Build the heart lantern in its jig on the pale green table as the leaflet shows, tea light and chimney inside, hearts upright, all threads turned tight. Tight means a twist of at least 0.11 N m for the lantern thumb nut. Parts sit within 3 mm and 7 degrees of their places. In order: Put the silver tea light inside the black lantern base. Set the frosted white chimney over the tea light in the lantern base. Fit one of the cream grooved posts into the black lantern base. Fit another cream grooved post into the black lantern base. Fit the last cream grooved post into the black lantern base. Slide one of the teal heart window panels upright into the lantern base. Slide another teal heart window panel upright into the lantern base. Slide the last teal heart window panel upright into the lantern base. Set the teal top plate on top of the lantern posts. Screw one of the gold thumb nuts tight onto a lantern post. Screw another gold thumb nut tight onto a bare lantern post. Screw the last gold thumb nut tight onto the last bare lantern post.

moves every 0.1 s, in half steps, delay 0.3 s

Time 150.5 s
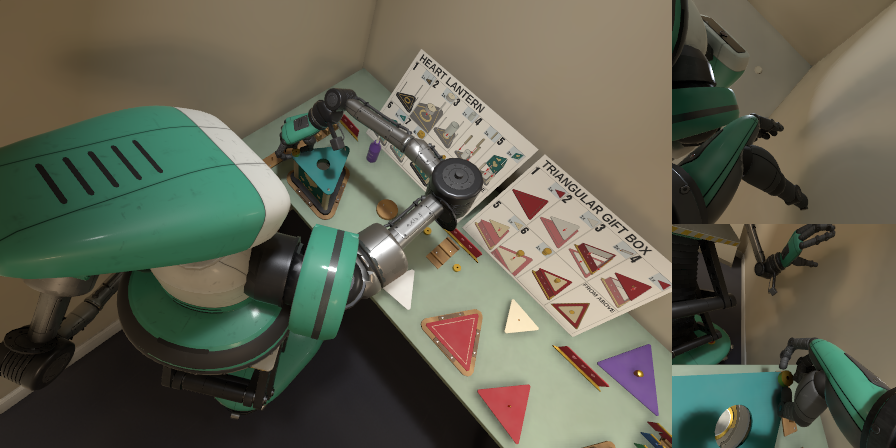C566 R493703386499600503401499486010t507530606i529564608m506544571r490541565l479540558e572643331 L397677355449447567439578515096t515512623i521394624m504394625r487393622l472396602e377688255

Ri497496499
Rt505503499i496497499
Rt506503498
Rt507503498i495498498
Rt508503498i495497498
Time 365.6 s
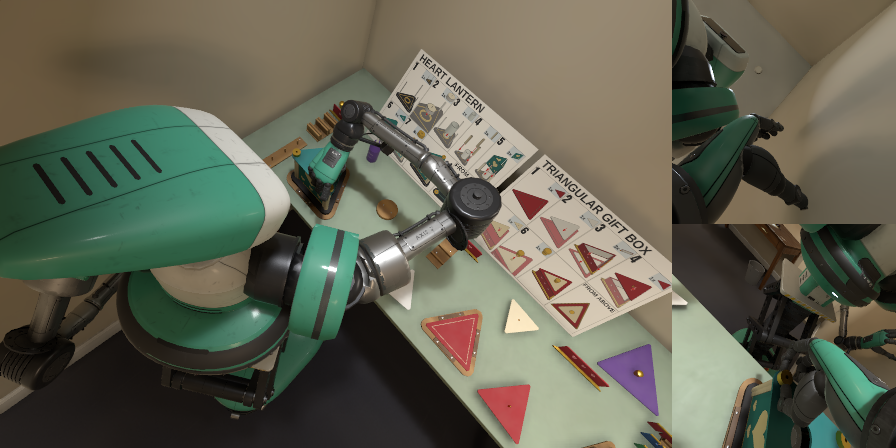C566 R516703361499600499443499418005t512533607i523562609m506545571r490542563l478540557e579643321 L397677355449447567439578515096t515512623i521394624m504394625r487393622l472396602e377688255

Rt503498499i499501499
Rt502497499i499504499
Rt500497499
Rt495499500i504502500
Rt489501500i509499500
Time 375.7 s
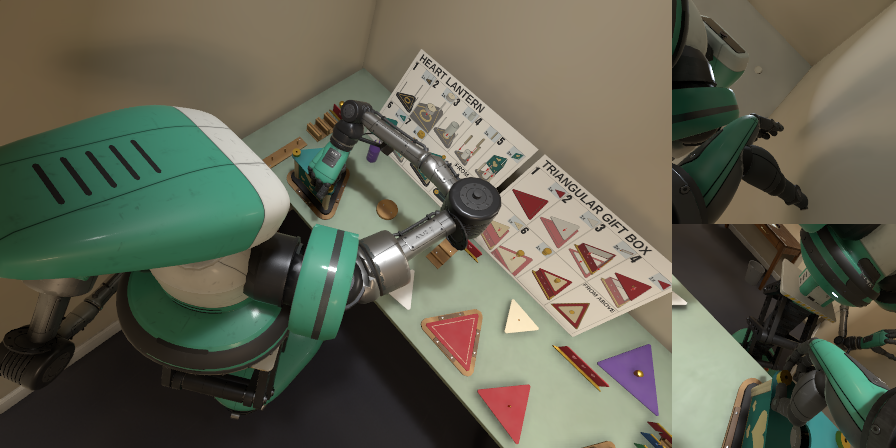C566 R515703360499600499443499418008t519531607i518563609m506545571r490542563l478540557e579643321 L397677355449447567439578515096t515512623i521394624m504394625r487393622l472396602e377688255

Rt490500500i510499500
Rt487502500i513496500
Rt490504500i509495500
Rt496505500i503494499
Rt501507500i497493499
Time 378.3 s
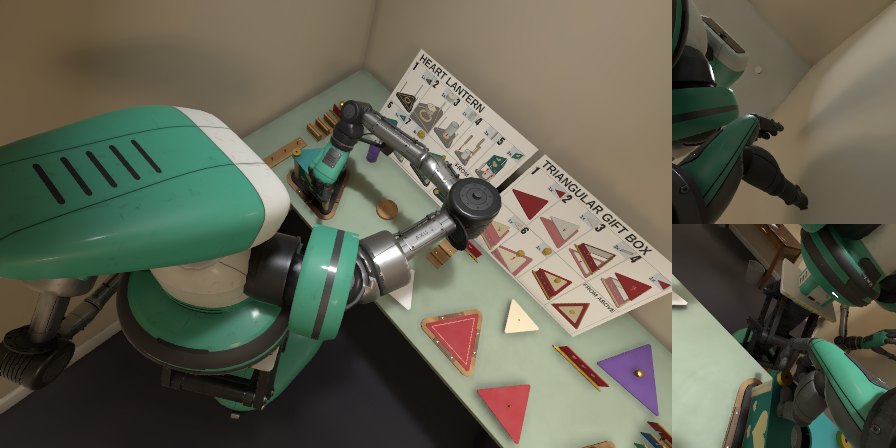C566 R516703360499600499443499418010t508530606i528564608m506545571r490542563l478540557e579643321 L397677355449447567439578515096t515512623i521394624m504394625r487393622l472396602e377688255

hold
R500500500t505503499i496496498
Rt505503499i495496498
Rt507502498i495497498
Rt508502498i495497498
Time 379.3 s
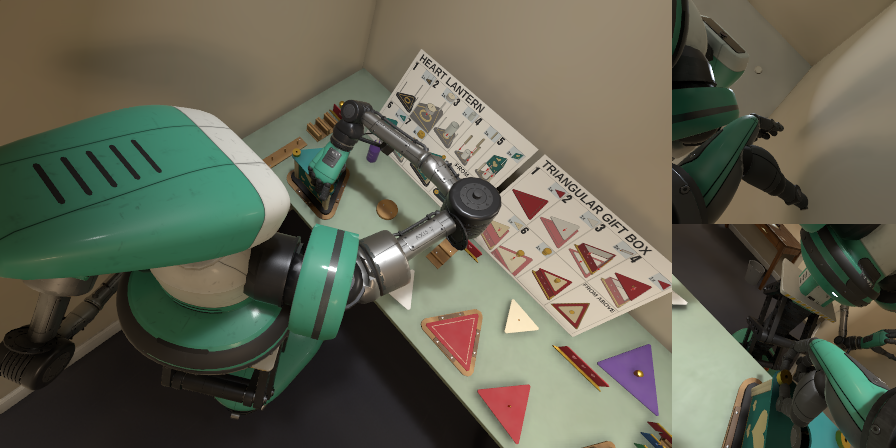C566 R516703361499600499443499418006t514533607i522563609m506545571r490542563l478540557e579643321 L397677355449447567439578515096t515512623i521394624m504394625r487393622l472396602e377688255

Rt502497500i499503500
Rt499497500i500503500
Rt494499500i505501500
Rt488501500i510499500
Rt487503500i512496500
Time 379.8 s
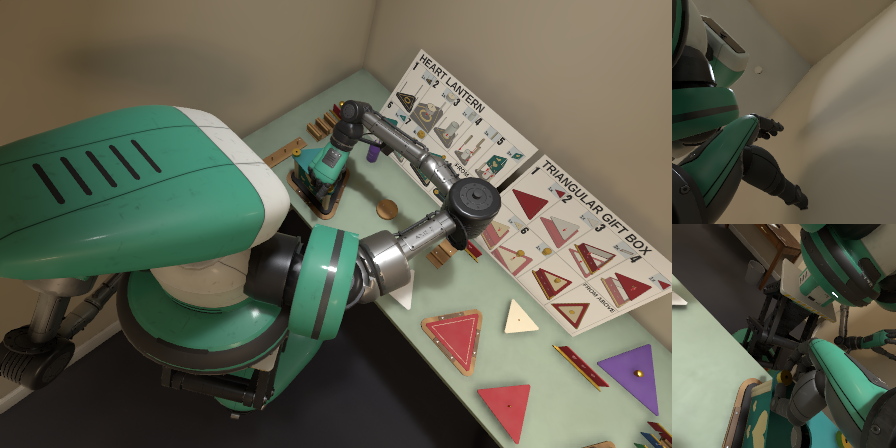C566 R516703360499600499443499418010t520530606i518565608m506545571r490542563l478540557e579643321 L397677355449447567439578515096t515512623i521394624m504394625r487393622l472396602e377688255

Rt491503500i508495500
Rt497505500i502494499
Rt502507499i497493498
Rt505508499i496493498
Rt505504499i496495498
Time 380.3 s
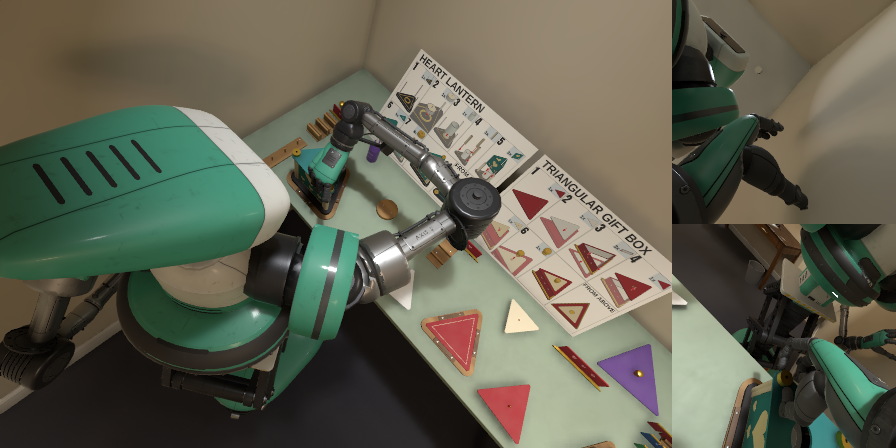C566 R516703360499600499443499418008t506530607i530563609m506545571r490542563l478540557e579643321 L397677355449447567439578515096t515512623i521394624m504394625r487393622l472396602e377688255

Rt505503499
Rt506502498i496496498
Rt506502498i495497498
Rt507503498i494497498
Rt507503498i494496498
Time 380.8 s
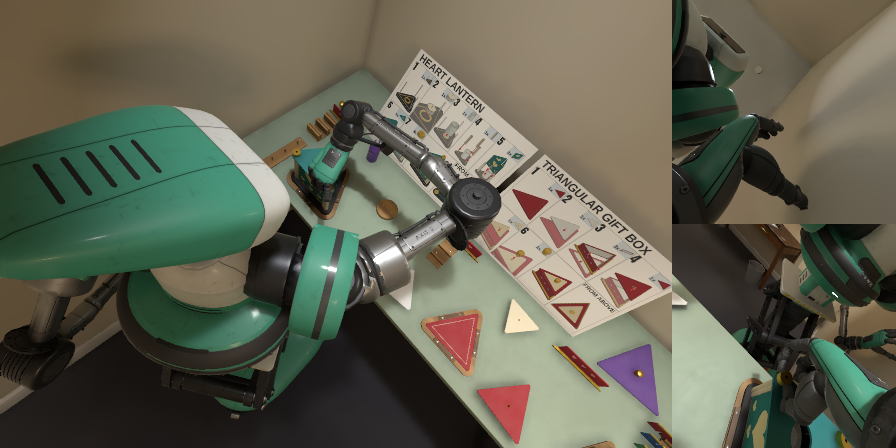C566 R516703360499600499443499418003t508534607i528559608m506545571r490542563l478540557e579643321 L397677355449447567439578515096t515512623i521394624m504394625r487393622l472396602e377688255

Rt508503497i495495497
Rt507503497
Rt506504497
Rt503498499i499500499
Rt502497499i499503499
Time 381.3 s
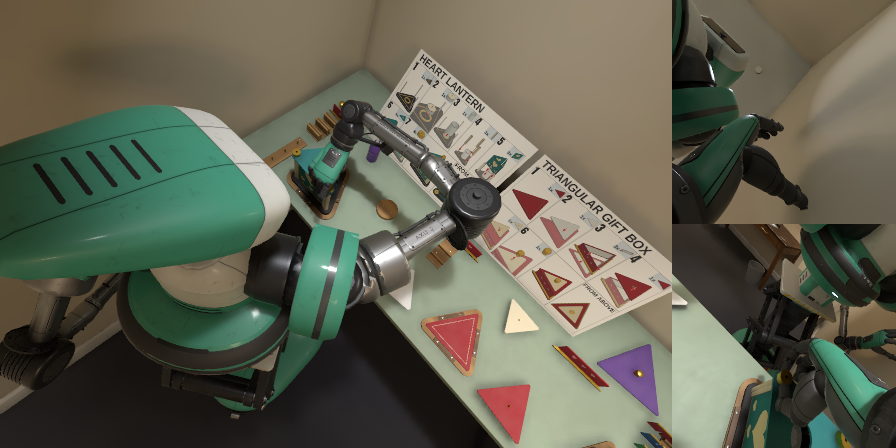C566 R516703361499600499443499418007t515532607i520563609m506545571r490542563l478540557e579643321 L397677355449447567439578515096t515512623i521394624m504394625r487393622l472396602e377688255

Rt500497500i499504500
Rt496498500i503502500
Rt491500500i509500500
Rt487502500i512497500
Rt488503500i510496500
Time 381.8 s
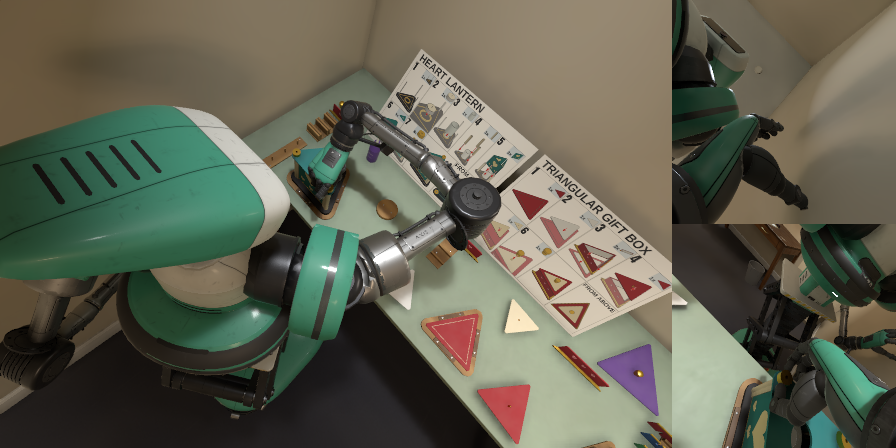C566 R516703360499600499443499418011t520529606i517566608m506545571r490542563l478540557e579643321 L397677355449447567439578515096t515512623i521394624m504394625r487393622l472396602e377688255

Rt494504500i504494499
Rt501506500i499493499
Rt505508499i496492498
Rt506506499
Ri496496498
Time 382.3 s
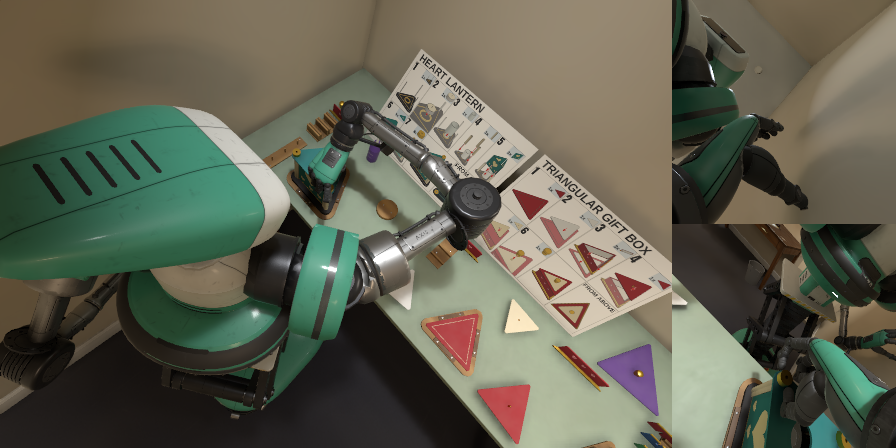C566 R516703360499600499443499418008t505531606i530563608m506545571r490542563l478540557e579643321 L397677355449447567439578515096t515512623i521394624m504394625r487393622l472396602e377688255

Rt505503498
Rt506502498i495497498
Rt507502498i495497498
Rt507502498i494497498
Rt507503498i494496498
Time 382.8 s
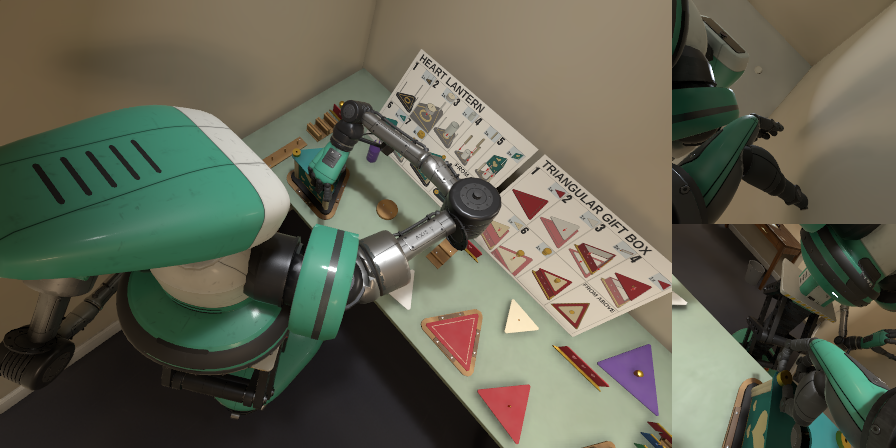C566 R516703360499600499443499418003t509534607i528559608m506545571r490542563l478540557e579643321 L397677355449447567439578515096t515512623i521394624m504394625r487393622l472396602e377688255

Rt507503498
Rt506503497i497494497
Rt503498499i498499499
Rt502498499i499502499
Rt502497500i500504500
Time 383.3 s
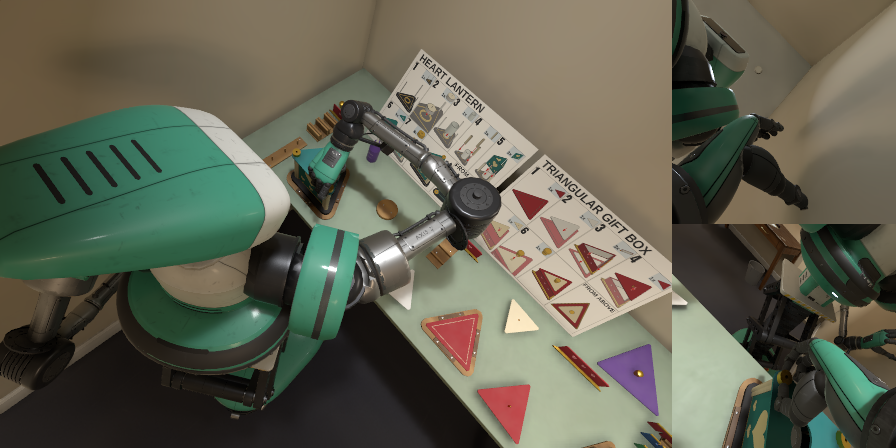C566 R516703361499600499443499418007t516532607i519563609m506545571r490542563l478540557e579643321 L397677355449447567439578515096t515512623i521394624m504394625r487393622l472396602e377688255

Rt499498500i502503500
Rt493499500i506501500
Rt488501500i511497500
Rt487503500i511495500
Rt492504500i507495500
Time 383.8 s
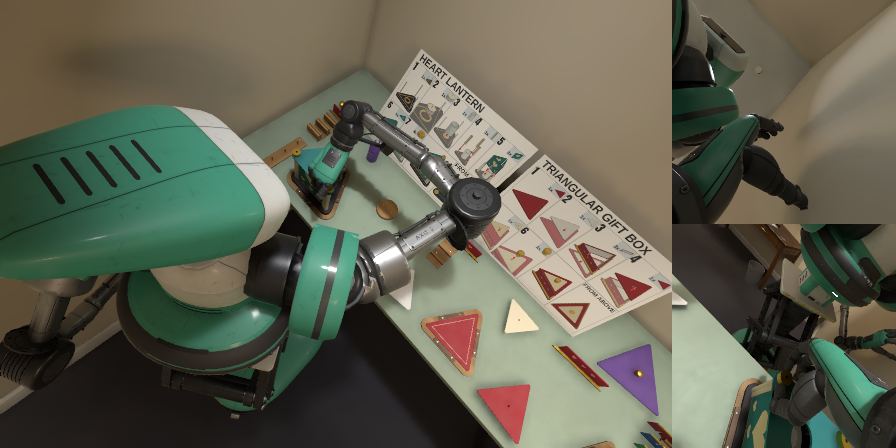C566 R516703360499600499443499418012t520528607i518567609m506545571r490542563l478540557e579643321 L397677355449447567439578515096t515512623i521394624m504394625r487393622l472396602e377688255

Rt498505500i500494499
Rt503507499i496493498
Rt505507499i496493498
Rt505504499i497495498
Ri497496498
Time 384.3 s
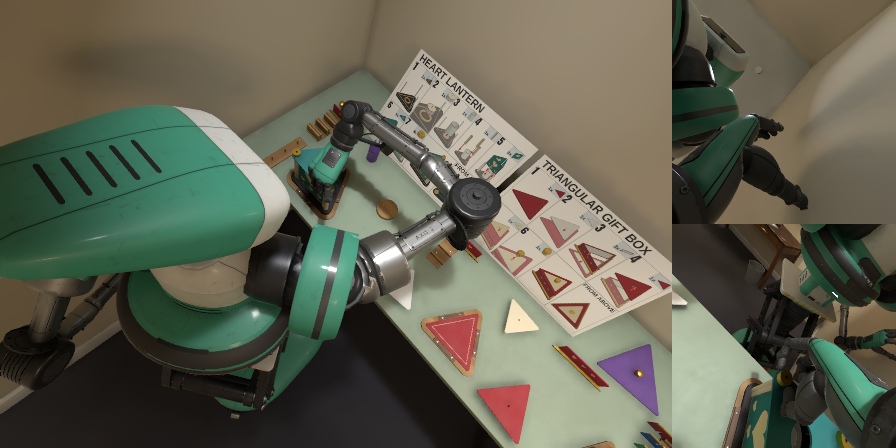C566 R516703360499600499443499418006t506532607i530561608m506545571r490542563l478540557e579643321 L397677355449447567439578515096t515512623i521394624m504394625r487393622l472396602e377688255

Rt506503498i496497498
Rt507502498i495497498
Rt507502498i494497498
Rt508503498i494496498
Rt507503497i494495497
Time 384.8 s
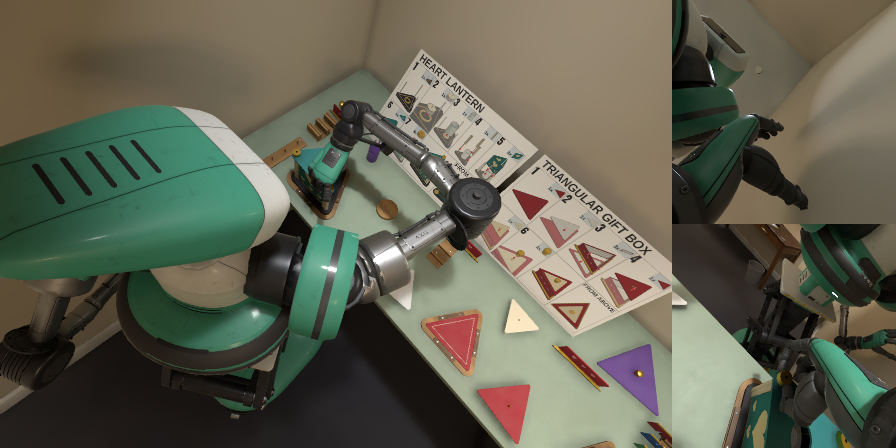C566 R516703360499600499443499418004t509534607i527560609m506545571r490542563l478540557e579643321 L397677355449447567439578515096t515512623i521394624m504394625r487393622l472396602e377688255

Rt507503497
hold
Rt502498499i499500499
Rt502497499i500503499
Rt500497499
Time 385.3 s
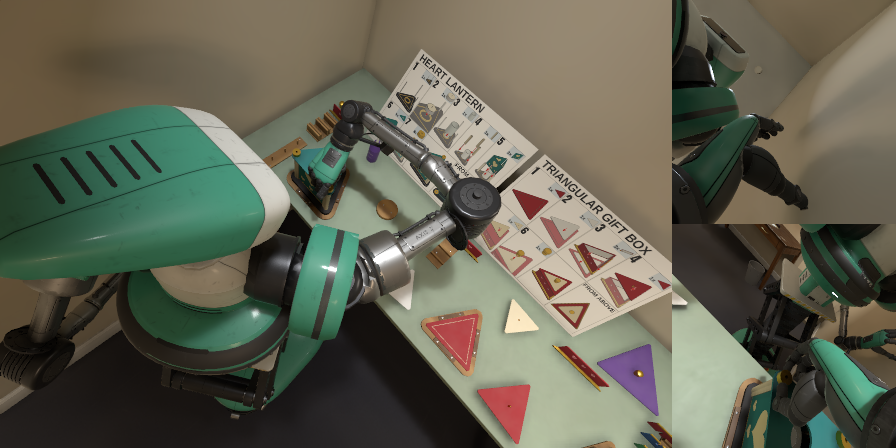C566 R516703361499600499443499418007t518532607i518563609m506545571r490542563l478540557e579643321 L397677355449447567439578515096t515512623i521394624m504394625r487393622l472396602e377688255

Rt495498500i504502500
Rt489500500i509499500
Rt487502501i512497500
Rt490504500i509495500
Rt496505500i503495499
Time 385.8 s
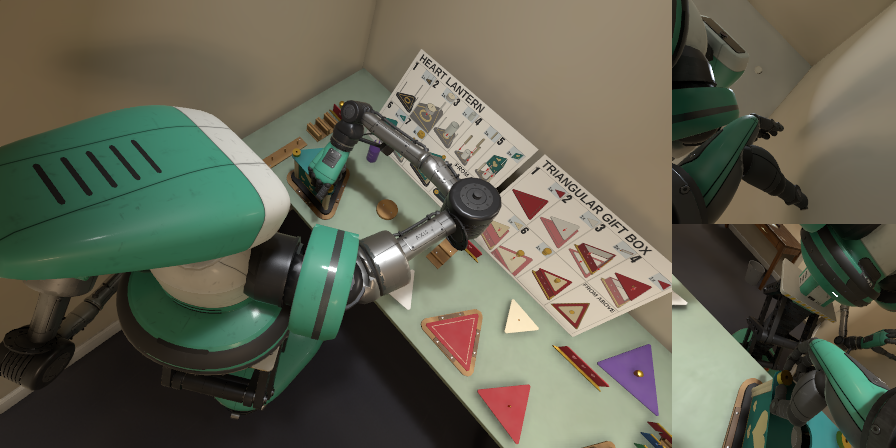C566 R516703360499600499443499418012t517528606i520566608m506545571r490542563l478540557e579643321 L397677355449447567439578515096t515512623i521394624m504394625r487393622l472396602e377688255

Rt502507499i498493499
Rt505507499i496493498
Rt505505499
Ri496496498
Rt505503499
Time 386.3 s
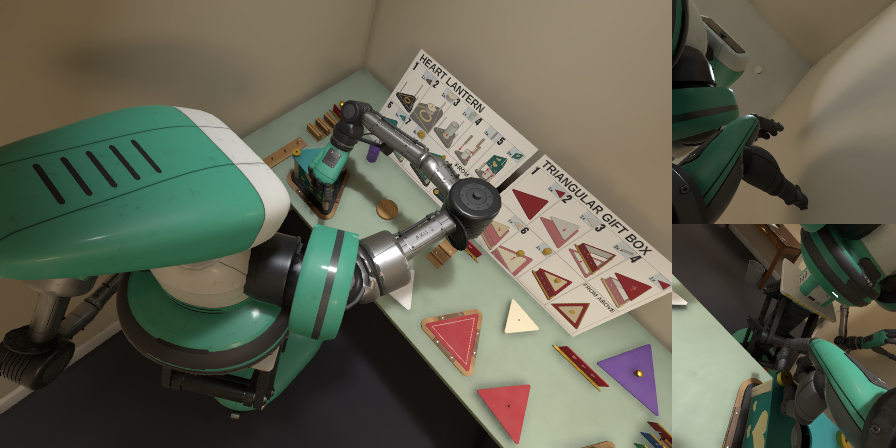C566 R516703360499600499443499418003t507534606i529559608m506545571r490542563l478540557e579643321 L397677355449447567439578515096t515512623i521394624m504394625r487393622l472396602e377688255

Rt506502498i495497498
Rt507502498i495497498
Rt508502498i495496498
Rt508503498i495495498
Rt507503498i495494498
